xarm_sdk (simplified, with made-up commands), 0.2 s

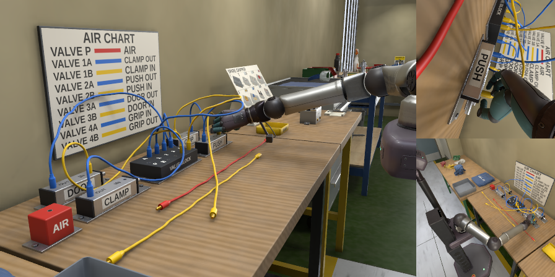R 734 -257 55, 82 -35 -45, 42 91 6, 15, tips 18 26 106, 17 68 108, 6 43 74, -10 41 66, -21 39 62. Base. Camera 126 967 366, 45 -86 -24, -89 -46 -2
arm.set_servo_cartesian([734.5, -257.5, 54.9, 172.1, 63.1, 148.1])
arm.set_gripper_position(129)
arm.move_thumb(17.5, 26.1, 106.3)
arm.move_index(17.1, 67.9, 107.6)
arm.move_middle(6.3, 43.5, 74.2)
arm.move_ring(-10.0, 40.7, 66.0)
arm.move_little(-20.7, 38.6, 62.3)
base.move(0.0, 0.0, 0.0)

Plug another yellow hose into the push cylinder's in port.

arm.set_servo_cartesian([710.8, -249.8, 75.5, 172.1, 61.9, 147.8])
arm.set_gripper_position(130)
arm.move_thumb(17.6, 26.2, 107.0)
arm.move_index(17.1, 68.0, 107.6)
arm.move_middle(6.3, 43.6, 74.6)
arm.move_ring(-10.0, 39.9, 66.2)
arm.move_little(-20.5, 39.0, 62.2)
base.move(-0.1, 0.0, 0.0)
